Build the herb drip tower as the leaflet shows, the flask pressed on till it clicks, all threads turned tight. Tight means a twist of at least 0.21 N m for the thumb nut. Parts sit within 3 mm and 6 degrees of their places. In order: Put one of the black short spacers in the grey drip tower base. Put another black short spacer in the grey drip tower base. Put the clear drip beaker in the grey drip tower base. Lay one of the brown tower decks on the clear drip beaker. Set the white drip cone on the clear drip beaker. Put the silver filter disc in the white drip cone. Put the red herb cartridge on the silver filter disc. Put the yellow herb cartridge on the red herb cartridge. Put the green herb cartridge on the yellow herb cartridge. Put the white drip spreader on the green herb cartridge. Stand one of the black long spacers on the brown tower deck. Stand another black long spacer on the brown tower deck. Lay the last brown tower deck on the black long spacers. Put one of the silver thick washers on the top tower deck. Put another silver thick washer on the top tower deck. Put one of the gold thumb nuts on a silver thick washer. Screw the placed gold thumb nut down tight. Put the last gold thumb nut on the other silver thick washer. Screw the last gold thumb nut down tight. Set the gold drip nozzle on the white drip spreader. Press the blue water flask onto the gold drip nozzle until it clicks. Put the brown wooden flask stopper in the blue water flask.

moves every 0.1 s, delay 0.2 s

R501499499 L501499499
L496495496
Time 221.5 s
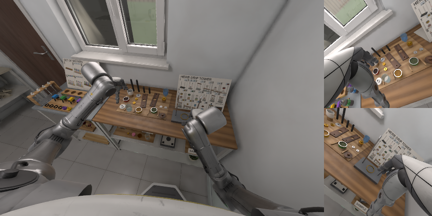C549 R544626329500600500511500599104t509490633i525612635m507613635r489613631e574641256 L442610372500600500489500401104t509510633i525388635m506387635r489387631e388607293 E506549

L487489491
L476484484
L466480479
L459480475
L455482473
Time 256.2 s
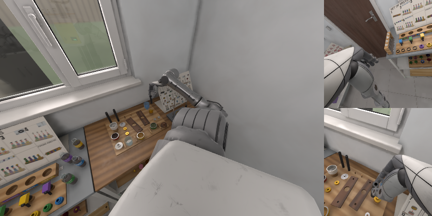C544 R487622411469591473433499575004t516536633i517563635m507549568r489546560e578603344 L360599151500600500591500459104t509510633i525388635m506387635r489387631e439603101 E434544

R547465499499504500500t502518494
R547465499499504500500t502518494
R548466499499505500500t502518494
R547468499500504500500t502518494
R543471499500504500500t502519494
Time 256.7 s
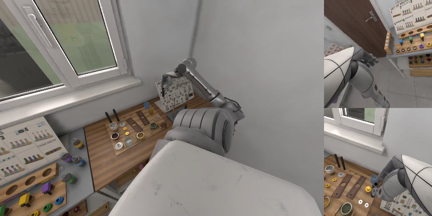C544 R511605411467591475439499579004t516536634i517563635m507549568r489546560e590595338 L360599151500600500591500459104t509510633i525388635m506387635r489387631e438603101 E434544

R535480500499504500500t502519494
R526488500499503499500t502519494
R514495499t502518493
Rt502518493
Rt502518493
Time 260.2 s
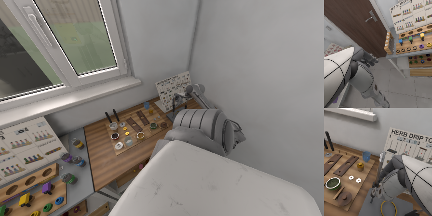C544 R529654411465591477444500583004t516536634i517563635m507549568r489546560e585616319 L360599151500600500591500459104t509510633i525388635m506387635r489387631e438603101 E434544

R500531500
R501522500
R501513499
R501505499
hold
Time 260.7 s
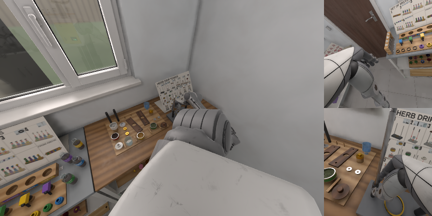C544 R529668411465591477444500583004t516536634i517563635m507549568r489546560e581620318 L360599151500600500591500459104t509510633i525388635m506387635r489387631e439603101 E434544

R500499500
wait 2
Rt502514495i502487495
Rt501505499i501495499
Rt500499500i500501500
hold
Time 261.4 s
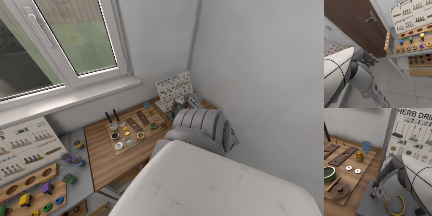C544 R529669411465591477445500583005t516536634i518564635m507549568r489546560e581621318 L360599151500600500591500459104t509510633i525388635m506387635r489387631e439603101 E434544

Rt500499500
Ri500501500
Rt500497500i500503500
Rt499493500i499508500m500499503r500499503
Rt499493500i499508500m500499504r500498506
Rm500499508r500497507
Rm500500505r500499506
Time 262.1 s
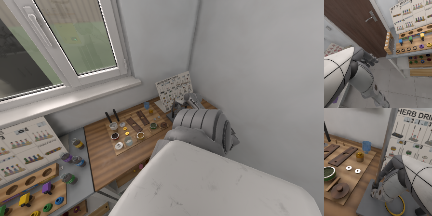C544 R529669411465591477445500583014t515529634i517571635m507548570r489545562e581621318 L360599151500600500591500459104t509510633i525388635m506387635r489387631e439603101 E434544

Rm500501504r500500504
Rm500500502r500500503
Rm500500502
Rm500500502
Rm500500502
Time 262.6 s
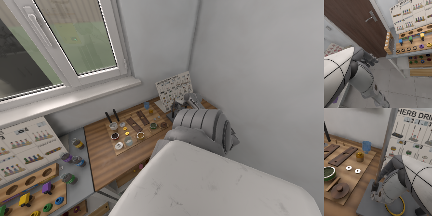C544 R529669411465591477445500583019t515526634i517575635m507548578r489543571e581621318 L360599151500600500591500459104t509510633i525388635m506387635r489387631e439603101 E434544

R501497499m500500502
R501488499
R501476500m500499501
R501464500
R501456499e510489504
R501450499
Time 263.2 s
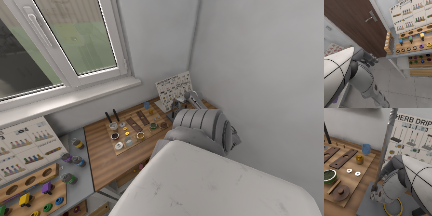C544 R529658411466591478445500583018t515526634i517575635m507547580r489543571e584618318 L360599151500600500591500459104t509510633i525388635m506387635r489387631e439603101 E434544

R500450499
R500450500499500500500
R500450500
R501450500
R500450498t500498500i500502500
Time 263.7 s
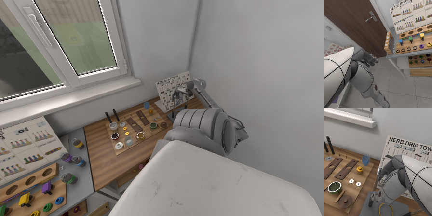C544 R529632411466591477445500584018t515526634i517575635m507547580r489543571e590609322 L360599151500600500591500459104t509510633i525388635m506387635r489387631e438603101 E434544

R492454493500499500500t499494500i500506500
R481460486501498500500t499491500i500509500
R467474479501496499500t498490500i499510500
R457488474502495499500t498490500i499510500
R451504476503493498500t499491500i500510500
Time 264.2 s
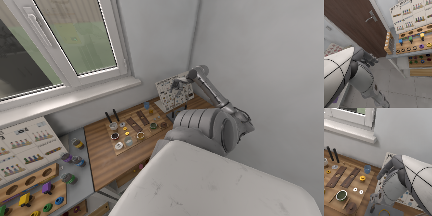C544 R519614405468592478442500582034t513516634i516586635m507547580r489543571e593602327 L360599151500600500591500459104t509510633i525388635m506387635r489387631e438603101 E434544

R449514481504491497500t499494500e481514511
R449522488505489497500
R449527491506489497500
R451529492506489496500
R453530490506489496500
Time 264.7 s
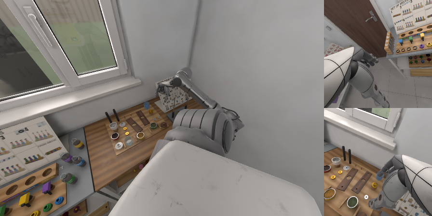C544 R493623397477595481429497571046t512508634i516594635m507547580r489543571e584608333 L360599151500600500591500459104t509510633i525388635m506387635r489387631e439603101 E434544

R454531486506489497500
R456531481506489497500
R459530475506490497500
R461529469505490497500
R464528464505491497500
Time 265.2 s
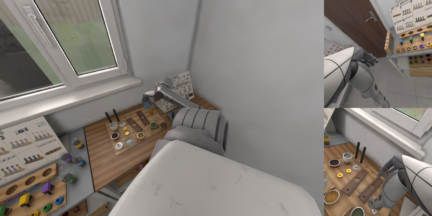C544 R473638390486598486418497557046t512508634i516594635m507547580r489543571e571615338 L360599151500600500591500459104t509510633i525388635m506387635r489387631e439603101 E434544

R466526462505491497500e477521491
R468526459504491497500
R470525457504492497500
R472525456504492498500
R472524456504492498500
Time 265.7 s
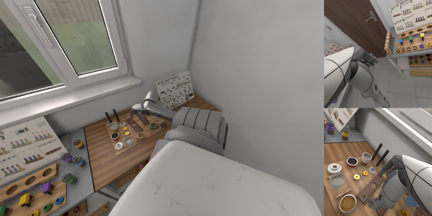C544 R454653369495600494409498542046t512508634i516594635m507547580r489543571e560625334 L360599151500600500591500459104t509510633i525388635m506387635r489387631e439603101 E434544

R474524459504492498500
R476523463504493498500
R483521471503494498500
R489516481502495498500
R495509491
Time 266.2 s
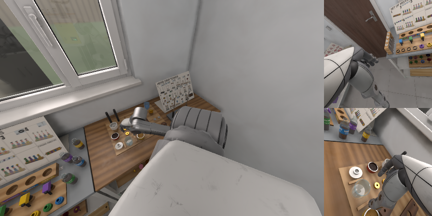C544 R443664352499600499405499531046t512508634i516594635m507547580r489543571e551633327 L360599151500600500591500459104t509510633i525388635m506387635r489387631e439603101 E434544

hold
hold
hold
hold
R502509500
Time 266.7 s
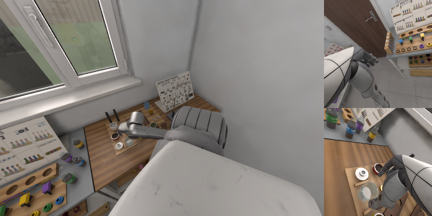C544 R441667349500600500404500529046t512508634i516594635m507547580r489543571e549634326 L360599151500600500591500459104t509510633i525388635m506387635r489387631e439603101 E434544

R502519501
R502523501
R502520501
R502517500
R501515500t500501500i500498500
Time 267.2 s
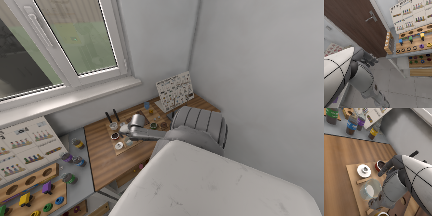C544 R441675350500600500404500529046t512508634i516594635m507547580r489543571e550635323 L360599151500600500591500459104t509510633i525388635m506387635r489387631e439603101 E434544

R501509500t501504500i500495500
R501505500
Ri500495500
Rt501503500i500495500
Ri500495500
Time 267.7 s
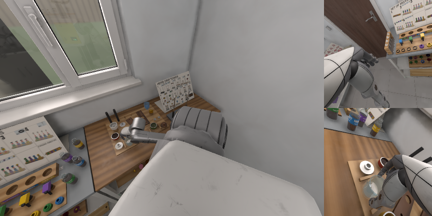C544 R442679350500600500404500529039t512512634i516588635m507547580r489543571e550636322 L360599151500600500591500459104t509510633i525388635m506387635r489387631e439603101 E434544

Ri500495500
Rt501502500i500495500
Rt500498500i500499500
Rt500502500i500497500
Rt500508500i500493499m500500497r500500497
Rt500509499i501490498
Rt500511499i501489498m500500496r500500497
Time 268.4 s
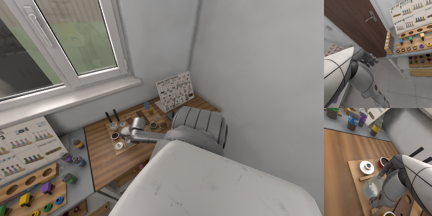C544 R442679350500600500404500529035t512513634i516582636m507547580r489543571e550636322 L360599151500600500591500459104t509510633i525388635m506387635r489387631e439603101 E434544

Rt500511499m500500497r500500497
Rt500511499m500500497r500500497
R501498500t500511499m500500497r500501497
R501490500t500511499m500500497r500501497
R503481502t500511499m500500497r500501497
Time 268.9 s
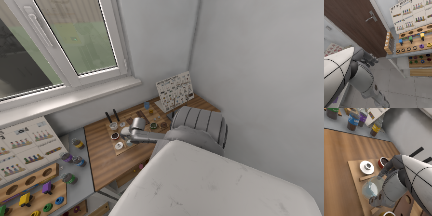C544 R442679349500600500404500529033t513514634i516581635m507547573r489544565e550636322 L360599151500600500591500459104t509510633i525388635m506387635r489387631e439603101 E434544

R511473508t500511499m500500497r500501497
R522469514500501500500t500511499m500501497
R532467521500503500500t500511499r500501498e525484512
R538469525499504500500t500511499m500501498r500502499e530481511
R544473526499505500500t500511499m500501499e535479508
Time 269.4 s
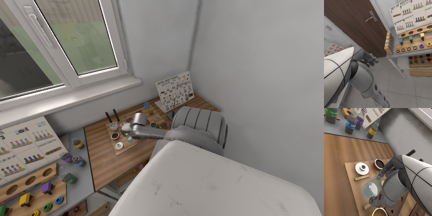C544 R449666355500600501405500531034t513514634i516581635m507548569r489545561e557631327 L360599151500600500591500459104t509510633i525388635m506387635r489387631e439603101 E434544

R547477525500506500500t500511499
R550482524500507500500t500511499
R552486522500508500500t500511499
R554490520500509499500t500511499
R554492519500510499500t500511499
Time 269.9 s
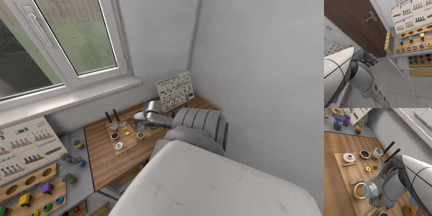C544 R473655367499600500409499541034t513514634i516581635m507549568r489547560e577619326 L360599151500600500591500459104t509510633i525388635m506387635r489387631e439603101 E434544

R554493519500510499500t500511499
R555494518500510500500t500511499
R556495518500511500500t500511499
R556495518500511499500t500511499e526483474
R555495518501510499500t500511499
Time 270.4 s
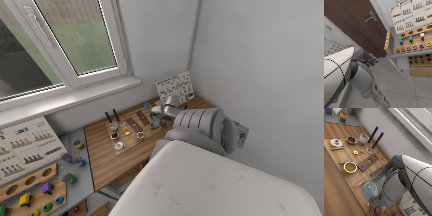C544 R498652376499600500416500555034t513514634i516581635m507549568r489547560e595608315 L360599151500600500591500459104t509510633i525388635m506387635r489387631e439603101 E434544

R555495518501510499500t500511499
R555495518500510500500t500511499
R555495518500510500500t500511499
R555496520500510499500t500511499
R552498522500510499500t500511499
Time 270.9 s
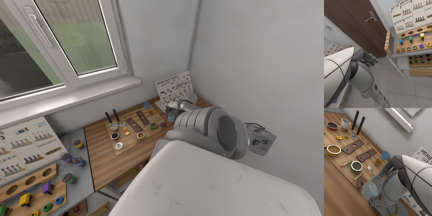C544 R528649386499600500429500570034t513514634i516581635m507549568r489547560e606599304 L360599151500600500591500459104t509510633i525388635m506387635r489387631e439603101 E434544

R545504530500509500500t500511499
R536512538501509500500t500511499
R519520545501508499500t500511499
R504527547500506499500t500511499
R491529545500504499500t500511499
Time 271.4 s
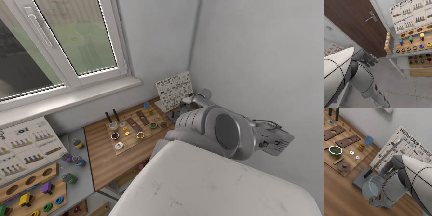C544 R548652400499600500440500580034t513514634i516581635m507549568r489547560e607595307 L359599151500600500591500459104t509510633i525388635m506387635r489387631e438603101 E434544

R485527539501503499500t499511499
R485521529t499511499
R487515520t499511499
R492507509t499511499
Rt499511499
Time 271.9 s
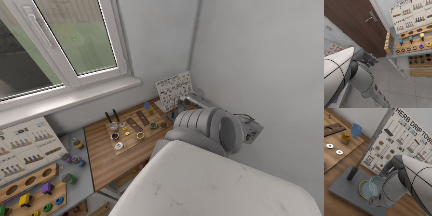C544 R544666420500600499445501583034t513514634i516581635m507549568r489547560e595603322 L360599151500600500591500459104t509510633i525388635m506387635r489387631e439603101 E434544

R500499499t499511499
Rt499511499
Rt499511499
Rt499511499
R500500500t499511499
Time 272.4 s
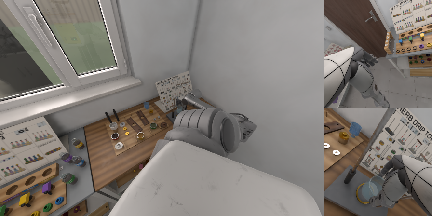C544 R543666421500600500445500583034t513514634i516581635m507549568r489547560e594604322 L360599151500600500591500459104t509510633i525388635m506387635r489387631e439603101 E434544

Rt499511499
R500499499t499511499
R500499499t499511499
Rt499511499
Rt499511499
R500504500t499511499
R500512500499500500500t499511499
R500516500t499511499
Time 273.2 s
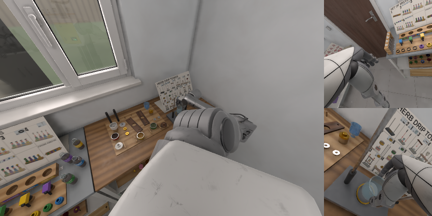C544 R543666421501600500445500583034t513514634i516581635m507549568r489547560e594604323 L360599151500600500591500459104t509510633i525388635m506387635r489387631e438603101 E434544

R500515500499500500500t499511499
R500512500t499511499
R500510499t499511499
R501507499t499511499
Rt499511499
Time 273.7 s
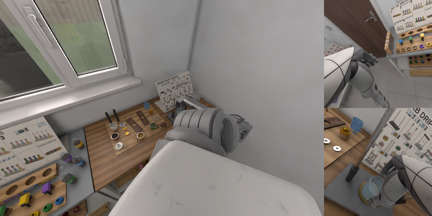C544 R542674421501600498445502583034t513514634i516581635m507549568r489547560e591607323 L360599151500600500591500459104t509510633i525388635m506387635r489387631e439603101 E434544

Rt499511499
Rt499511499
Rt499511499
Rt499505500i500495500
Rt500501500i500500501
Rt500499500i500501500
hold
Rt500499500i500501499
Rt500499500
Rt499495500i500505500m500500501
Rt499493500i500510501m500499506r500498505
Rt499496500m500498508r500499505
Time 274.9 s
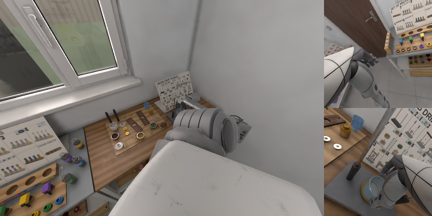C544 R542675421501600498445502583038t512512634i516583635m507549568r489547560e591607323 L360599151500600500591500459104t509510633i525388635m506387635r489387631e439603101 E434544

Rt500499500i500505500m500499508r500499506
Rt500502500m500500506r500499505
Rr500498505
Rm500500502
Rr500499502
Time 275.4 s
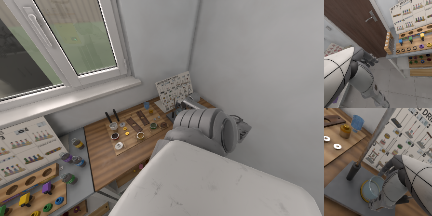C544 R542675421501600498445502583046t512508634i516593635m507547579r489544569e591607323 L360599151500600500591500459104t509510633i525388635m506387635r489387631e439603101 E434544

R501493499m500500501
R500484499
R500477500
R501477499e506492501
R501482500e504495501
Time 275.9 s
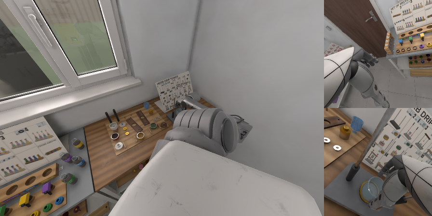C544 R542670421501600499445502583046t512508634i516593635m507547580r489543571e593605323 L360599151500600500591500459104t509510633i525388635m506387635r489387631e439603101 E434544

R501491499
hold
hold
hold
Ri500501500
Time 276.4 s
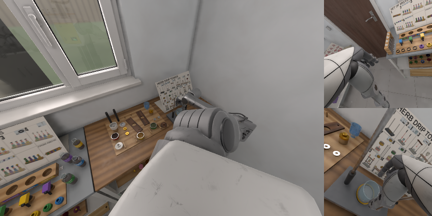C544 R543665421501600498445502583046t512508634i516593635m507547580r489543571e594604323 L360599151500600500591500459104t509510633i525388635m506387635r489387631e438603101 E434544

Rt499496501i500506501
Rt498489500i500512500
Rt497485499i500515499
Rt498487498i500512498
hold
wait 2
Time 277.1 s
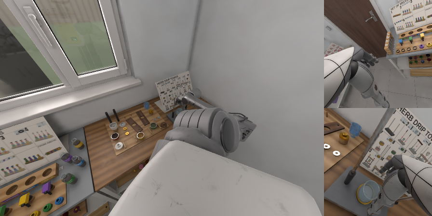C544 R543665421501600498445502583072t509491633i516612634m507547580r489543571e594604323 L360599151500600500591500459104t509510633i525388635m506387635r489387631e438603101 E434544

hold
R505492493500499500500t501506501i500497501
R510486485500497500500t501509501i500493501
R518484472500495500500t502511500i500490501
R522487462499492500500t501510500i500490500
R514490454499487500500t502510498i500491500
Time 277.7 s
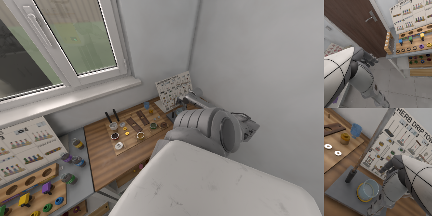C544 R546661415501600499442502581060t510499634i516604636m507547580r489543571e600600318 L360599151500600500591500459104t509510633i525388635m506387635r489387631e439603101 E434544

R500494452499483501500t502510495i500491497
R485497455499481501500t501505496i500490493
R475499460498480501500t501504496i500496496
R467500465498480500500t500502499i500500501
R464500467498480500500t501506499i501496501m500500498r500500499
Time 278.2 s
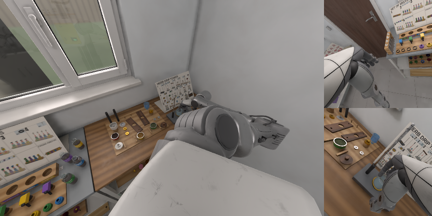C544 R546658395501600499424502564040t513512629i516589630m507547580r489543571e609590308 L359599151500600500591500459104t509510633i525388635m506387635r489387631e438603101 E434544

R462500469498480501500t500501500i500497499m499500500r501500500e498497511
R460500470498480501500t500504500i500495498m500500499r500500499
R459501473498480501500t500506499i501494498m500500496r500500497
R458501476499480501500t500506499i501494499m500500496
R457501479499480501500t499504499m500500497r500500497
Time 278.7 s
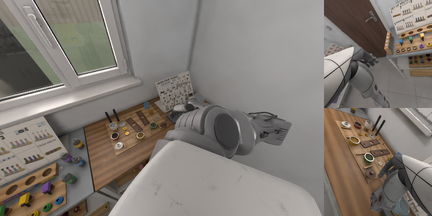C544 R525658378503600497405503531030t514518628i517583630m507547578r489543570e608588314 L360599151500600500591500459104t509510633i525388635m506387635r489387631e438603101 E434544

R456500482499480501500t499493500i499507500m500500504r500500503
R455500485498480500500
R455500488498480500500
R455500493499480501500
R454500496499480501500t500499500e464508539
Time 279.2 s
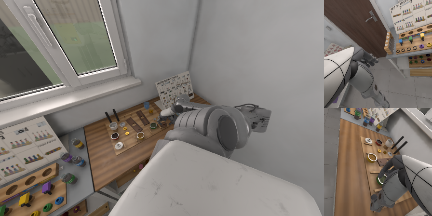C544 R505659369504600496400504500036t513515628i516587629m507547580r489543571e599589331 L360599151500600500591500459104t509510633i525388635m506387635r489387631e438603101 E434544

R452500500499480501500
R452500503499480501500
R451501507499481501500
R450502511499481501500
R449506516499482501500
